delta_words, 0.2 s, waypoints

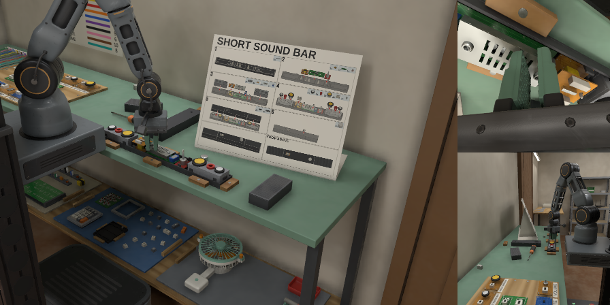R -211 652 1283, 0 100 0, -100 0 -8, 12. Base. Camera 695, 2 46 89, 100 -4 0

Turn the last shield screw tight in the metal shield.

R right 8 away 2 ccw 29 close 1 B500500500
